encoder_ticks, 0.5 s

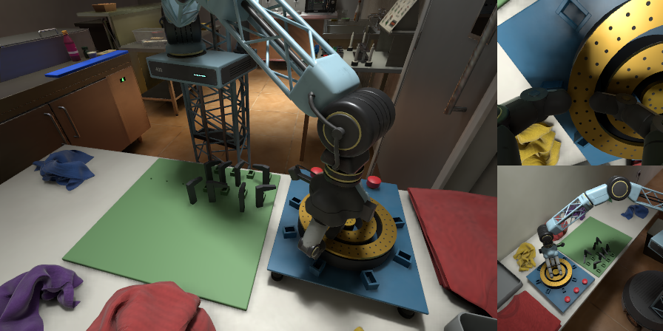R joints -43 67 29 61 -32 58 -88, 545 726 93, 2 0 -100, -95 33 -1, 18, tips 0 -21 157, 30 125 156, 0 20 160, -30 126 155. Torso joints 574. Camera 889 744 533, -70 -39 -60, -47 88 -3
1560,2807,2374,2745,1686,2713,1043,18,0,-21,157,30,125,156,0,20,160,-30,126,155,574

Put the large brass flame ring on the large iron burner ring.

1559,2808,2372,2745,1685,2709,1045,28,0,-28,158,30,126,156,0,26,160,-30,126,155,574
